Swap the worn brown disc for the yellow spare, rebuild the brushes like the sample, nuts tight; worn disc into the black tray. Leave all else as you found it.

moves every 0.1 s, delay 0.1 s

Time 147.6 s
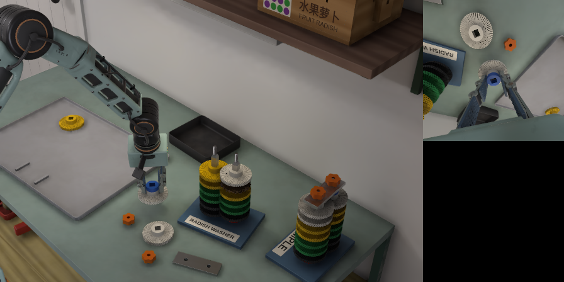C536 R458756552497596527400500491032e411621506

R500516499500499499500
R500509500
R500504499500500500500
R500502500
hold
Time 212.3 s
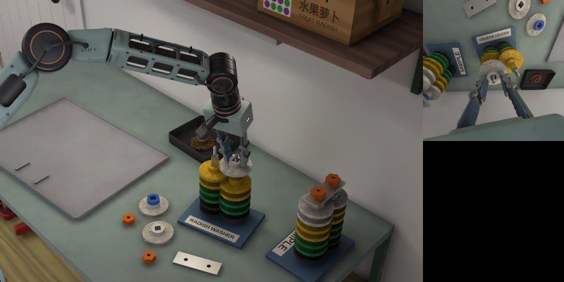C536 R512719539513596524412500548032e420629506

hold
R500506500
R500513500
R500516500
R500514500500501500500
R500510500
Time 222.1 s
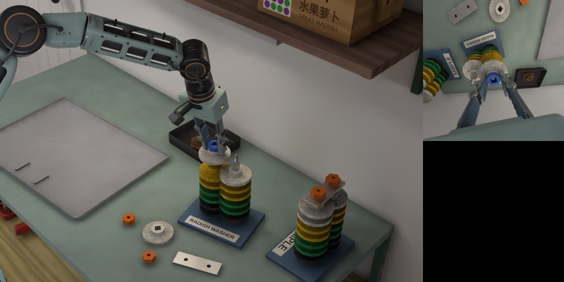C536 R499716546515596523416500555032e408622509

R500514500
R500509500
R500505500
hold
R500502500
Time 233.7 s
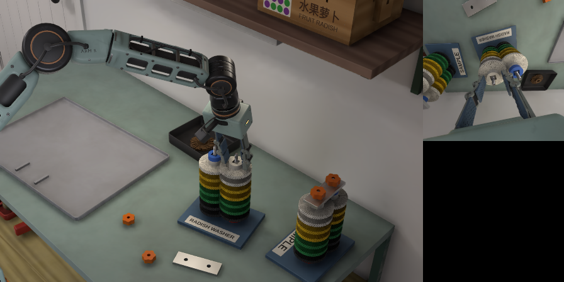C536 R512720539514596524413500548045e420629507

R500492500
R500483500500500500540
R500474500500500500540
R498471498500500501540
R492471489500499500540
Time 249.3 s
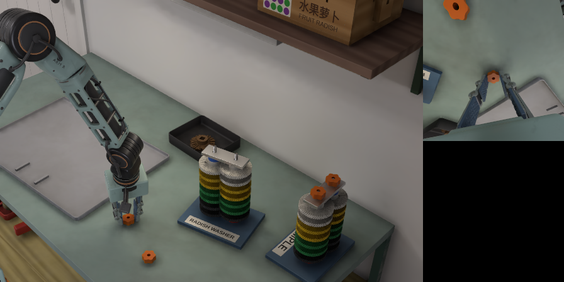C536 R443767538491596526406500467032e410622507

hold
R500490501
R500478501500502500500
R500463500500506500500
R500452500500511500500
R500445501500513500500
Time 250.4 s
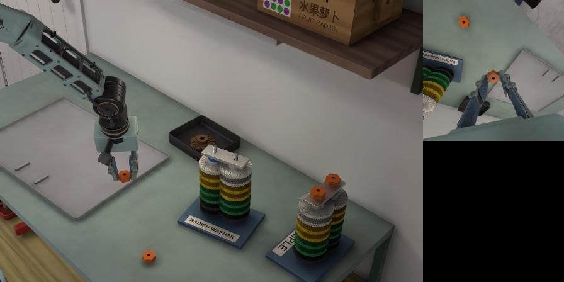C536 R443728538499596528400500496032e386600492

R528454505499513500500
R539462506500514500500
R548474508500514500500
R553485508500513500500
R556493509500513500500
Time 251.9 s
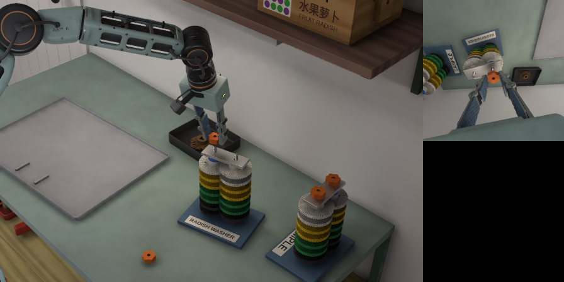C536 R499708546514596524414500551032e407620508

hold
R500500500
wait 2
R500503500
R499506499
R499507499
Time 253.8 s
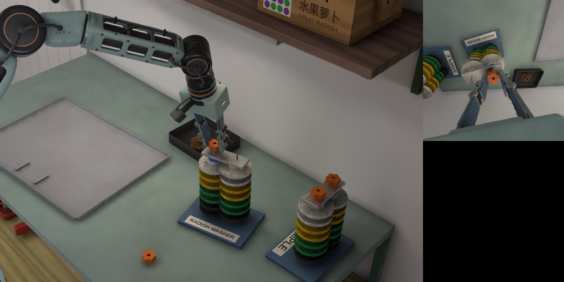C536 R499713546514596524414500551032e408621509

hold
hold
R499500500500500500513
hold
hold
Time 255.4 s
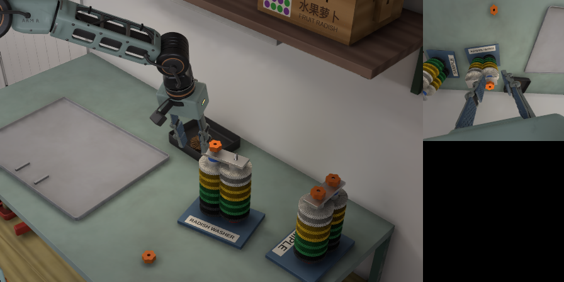C536 R485704532511596526407501536045e398608498

R461505460499489501500
R462510461499489501500
R466521465499489501500
R471532469499489501500
R478543477499489501500
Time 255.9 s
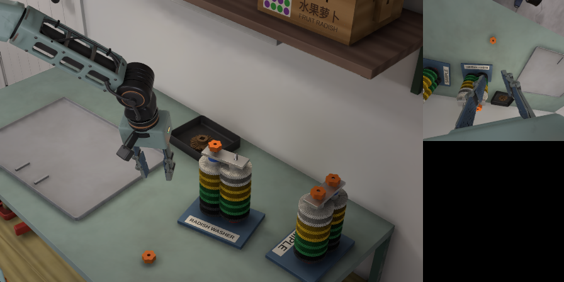C536 R464711512505596528401501516045e388596481

R485549485499490501500e520511515
R492554491499489500500
R497556496499489500500
R499556498499489500500
R500553499499489500500
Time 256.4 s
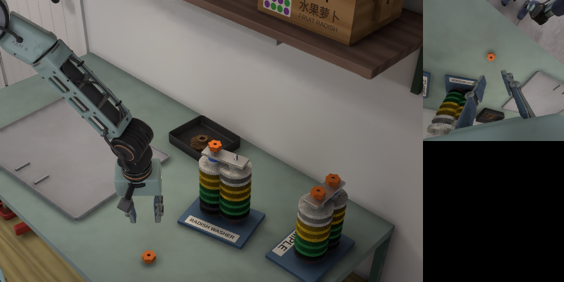C536 R458738506499596528400500496045e401603487

R500546499500491500500
R500535499500494500500
R500521499500497499500
R500511500
R500504500
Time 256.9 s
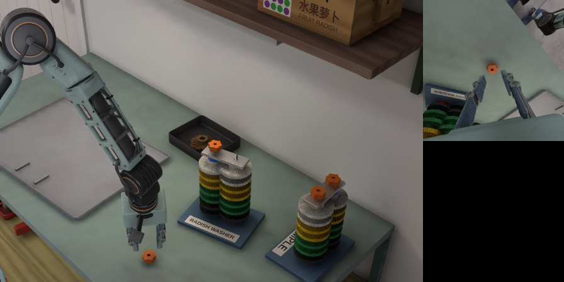C536 R458758506495596527401500484045e417615493

R500502500
hold
hold
hold
R501508499
R501517498
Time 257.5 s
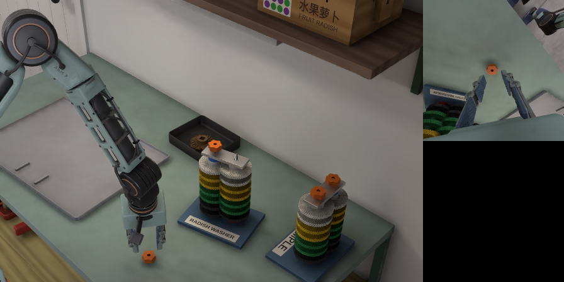C536 R458759506496596527401500484045e417616493

R500518498
R500514499e509511504
R500509500
R500505500
R500502500
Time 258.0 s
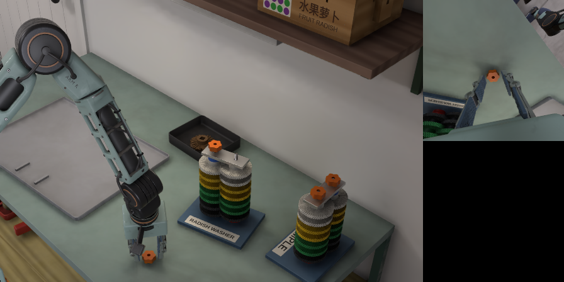C536 R459766505496596527401500484045e422621494

hold
R500500500500500500460
R500500500500500500460
R500500500500500500460
R500500500500500500467
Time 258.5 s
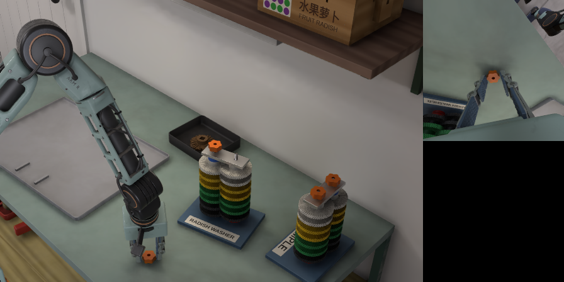C536 R459767505496596527401500484033e423621494

hold
hold
hold
hold
R500491500
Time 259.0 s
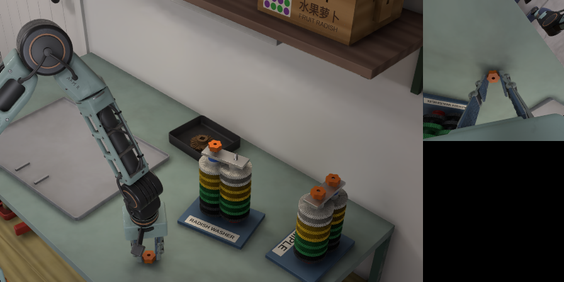C536 R459767505496596527401500484032e423621494

R500480500500501500500
R500465501500504500500
R500454501500508500500
R500447501500509501500
R500447500500509501500
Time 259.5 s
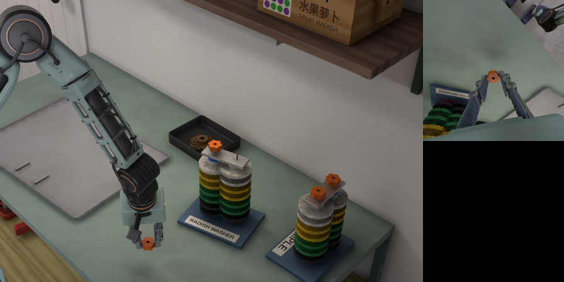C536 R459753505498596528400501490032e413612492

R501447500500510500500
R501445501500510500500
R504447504500510501500
R511448507500510501500
R520453513500510500500
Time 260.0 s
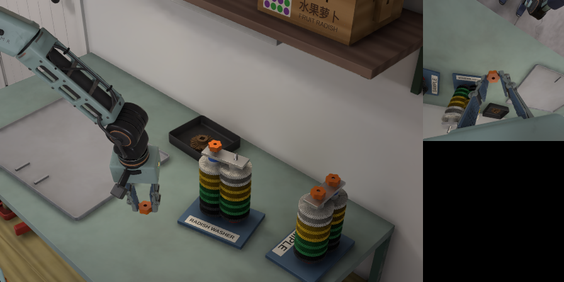C536 R459724506503596527400500509032e392598482

R529458518501510500500
R536471523500510500500
R543481527500510500500
R545491529501509500500
R546497529501510499500
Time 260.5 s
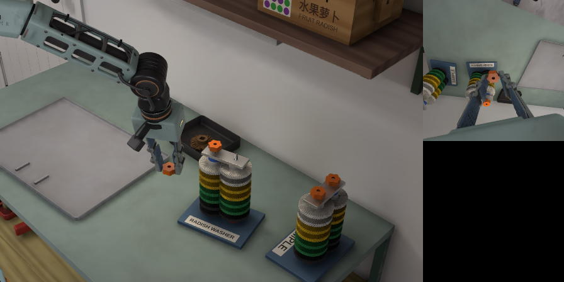C536 R476704516507596526404500527032e392599486

R546500529501510499500
R545500531501509499500e528531528
R546501530501510499500
R544503529501510499500
R535507523501507499500
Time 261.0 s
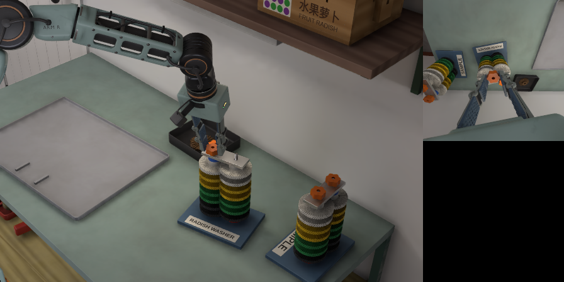C536 R500703531511596524410499545032e408615502

R525510516501504499500
R514509509
R506507503
R502504500
R500503500
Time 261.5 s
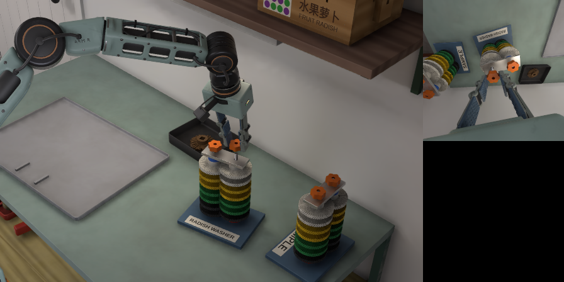C536 R512707539514596524414500551032e418626505

hold
hold
hold
R501503500
R501506500
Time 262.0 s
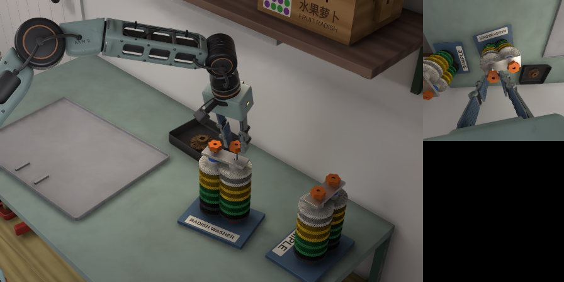C536 R512708539514596524414500551032e418626505

R500506500
R500504500
R500502500
R500502500
hold
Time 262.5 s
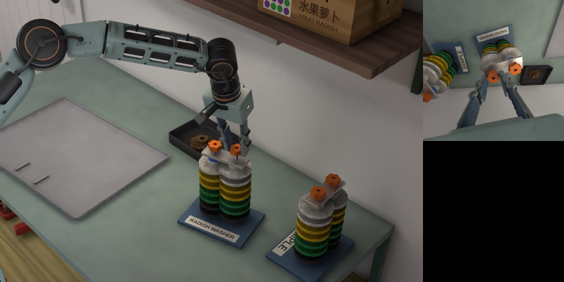C536 R513711539514596524414500551032e418627506

hold
hold
R500503500
R500506500
R500506500
R501504500
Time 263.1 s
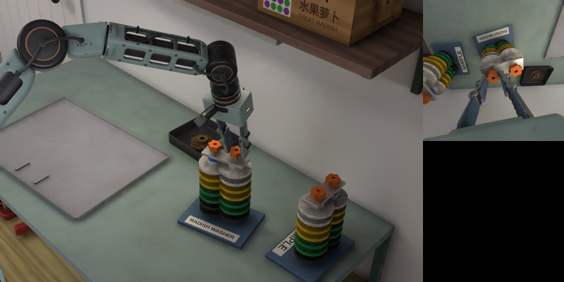C536 R513712539514596524414500551032e418627506

hold
R500501500
R500500500
hold
hold
R500500500500500500513
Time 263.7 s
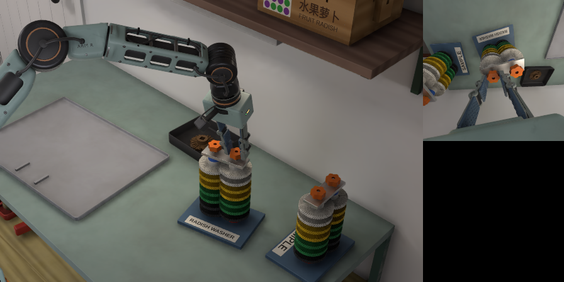C536 R513713539514596524414500551032e419628506

hold
hold
hold
hold
hold
R500495500
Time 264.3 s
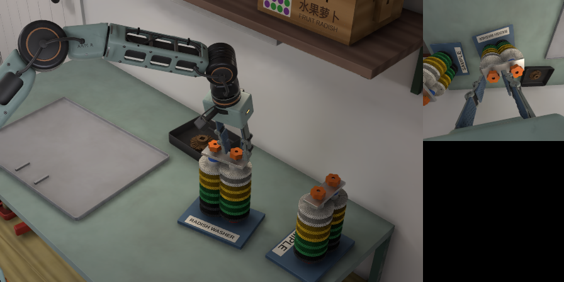C536 R513713539514596524414500551045e419628506

R500489500
R500482500
R500478500
R500480500
R500484500
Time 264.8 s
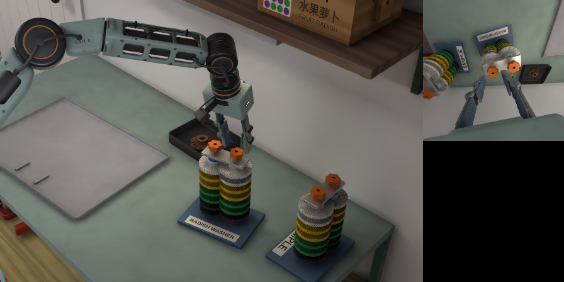C536 R513706539514596524414500551045e418626505

R500491500499498499500
R500497500499494498500
R500500501498488497500
R500500500497483496500
R500499500496476494500
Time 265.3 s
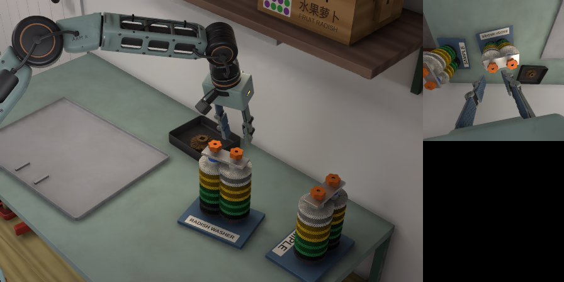C536 R513702539514596523410503543045e417624504

R500498500495470492500
R500499500495466491500
R500499499494462491500
R500499500493458490500
R500500500492454489500e501498496
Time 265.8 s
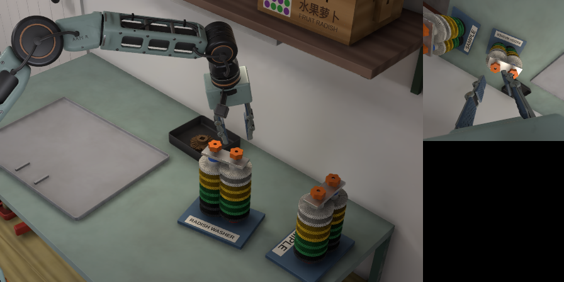C536 R513701539515596523403518486045e418622501

R500501500491452488500
R500502501491450487500
R500502500492450487500
R500503499491450488500
R500504500491451488500
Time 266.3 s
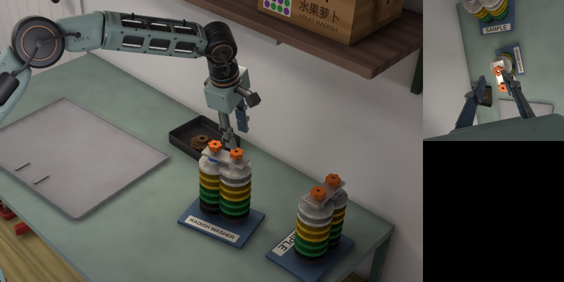C536 R513702539516596523457528414045e419620497

R500504501492453489500
R500504500492457490500
R500504500492459490500
R500505500493463491500
R500504500494468492500
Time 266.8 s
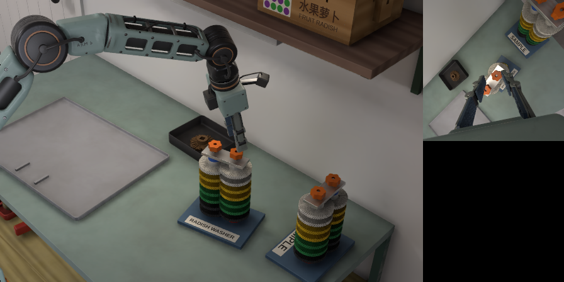C536 R513704539516596522541513410045e421619493

R500504500495474494500
R500503501497479495500
R500503500498486497500
R500501499498492498500
R500501500499496499500
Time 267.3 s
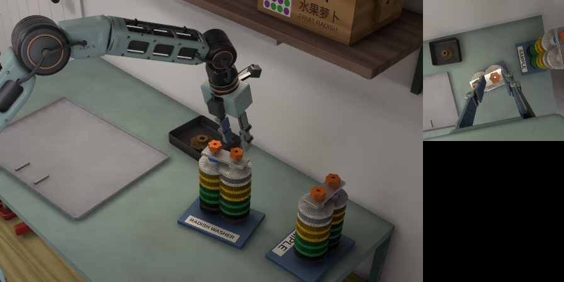C536 R513706539517596522578501437045e422619491

R499500501
hold
hold
hold
R501501500500497500500
R501502500500494500500
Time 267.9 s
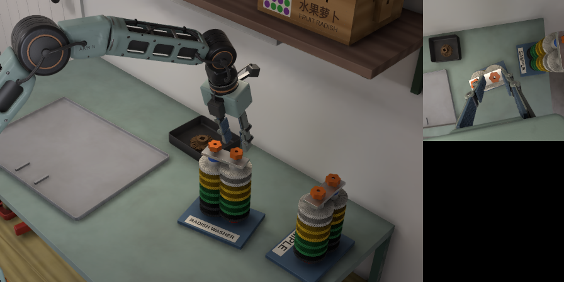C536 R512706539517596522580500440045e422619491

R501504500500489500500
R501505500501485500500
R501506500501483500500
R501506499501482500500
R501506500501481500500
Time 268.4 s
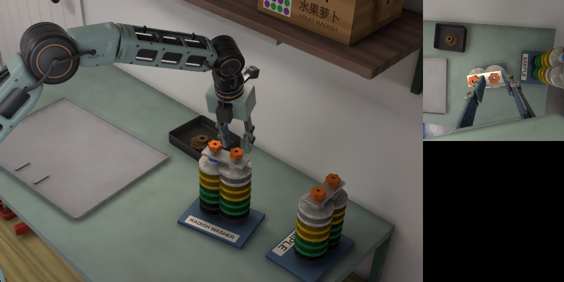C536 R513708539511596526592500462045e426621488

R501505500501481499500e511510497
R501506500501482500500
R500506501500482500500
R501506500500481500500
R500506500501482500500
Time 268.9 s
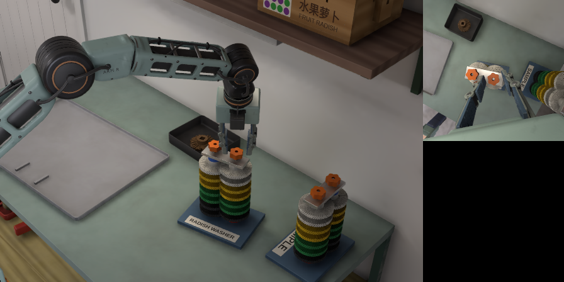C536 R513711539501596529600500496045e433627486

R499506500501483500500
R500505500501485500500
R500503500501489500500
R500502500500494500500
R500501500500497500500
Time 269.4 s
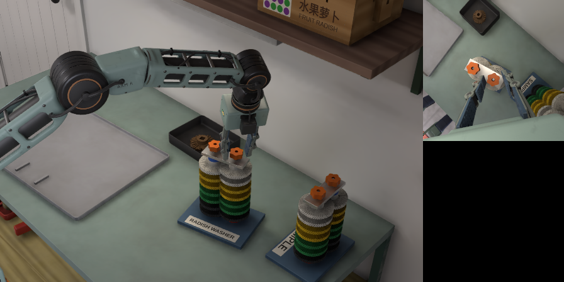C536 R513714539493595530597500523045e438634484

R499501500500498500500
hold
R500500500
hold
R500500500500500500460
R500500500500500500460
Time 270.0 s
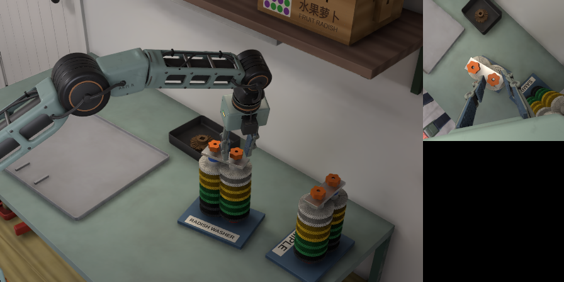C536 R513714539492595530597500525045e439635484

R500500500500500500460
R500500500500500500463
hold
hold
hold
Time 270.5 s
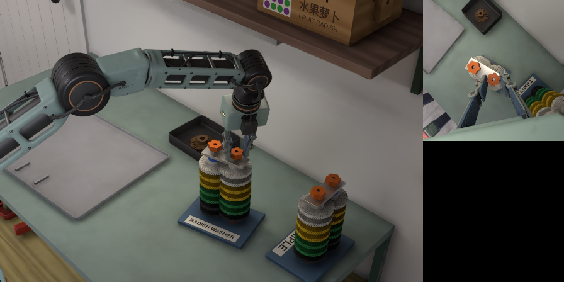C536 R513714539492595530597500525032e439635484

hold
hold
hold
R500501500500509500500
R500502500500519500500
R500502500500528500500
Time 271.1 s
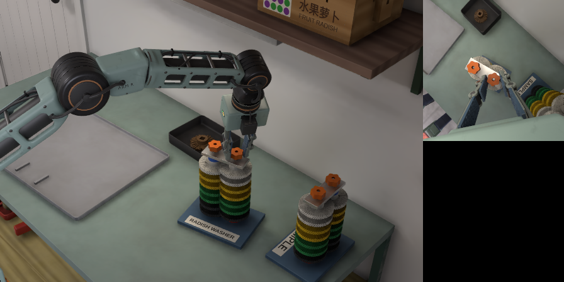C536 R513714539493595530598500521032e438634484

R500501500500534500500
R500501500500538500500
R500501500500538500500
R500501500500538500500
R500501501500539500500
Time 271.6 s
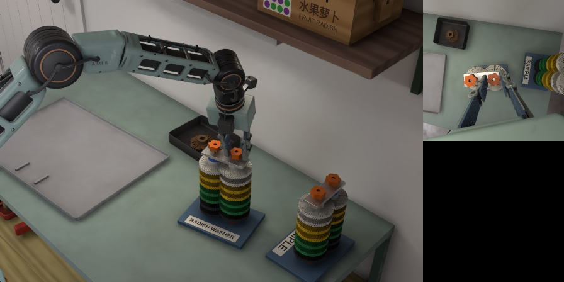C536 R513714539512595528592500460032e427622488

R500501501500538500500
R500500501500537500500
R500500501501538500500e481505529
R500500502501537500500
R500500502501537500500
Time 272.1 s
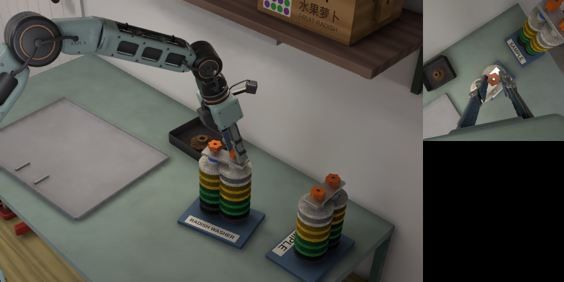C536 R513714539528595513542500409032e416620500

R500500503501537500500
R499500503501530500500
R499500503501523500510
R499500503501513500509
hold
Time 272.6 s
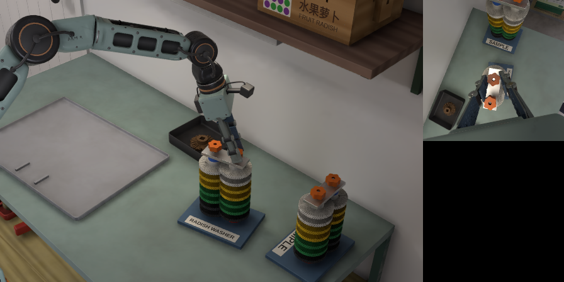C536 R513714539530595494484499401036e412628512

R500500499
hold
hold
hold
R500500500499490500500
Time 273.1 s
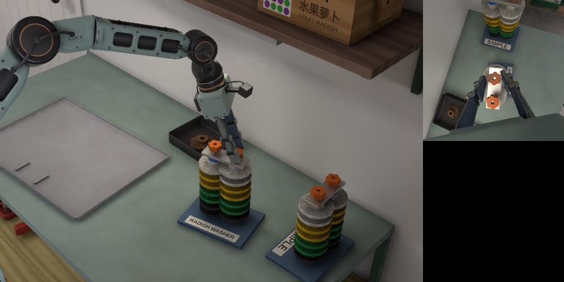C536 R512714540530595494480500402041e412629513

R501500499498479500500
R501499499497469500500
R500500499497460500500
R500500500497457500500
R500500499497456499500
